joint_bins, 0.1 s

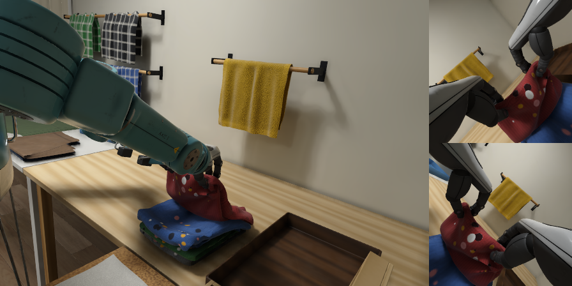R joints 97 44 -120 91 108 3 -18, 598 -135 173, 30 31 -90, 63 65 44, 5, tips 19 38 124, 22 58 126, 5 57 125. L joints 81 -2 -102 88 16 -103 110, 536 -34 172, 42 13 -90, -86 -26 -44, 4, tips 14 -39 123, 20 -58 125, 4 -58 125. Torso joints 315. Base. Camera 374 -747 462, 34 90 -28, 94 -33 8

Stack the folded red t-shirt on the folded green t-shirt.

124 132 131 131 124 130 127 0 128 128 128 128 128 128 128 128 128 124 126 128 127 122 125 128 0 128 128 128 128 128 128 128 128 128 128 128 128 128
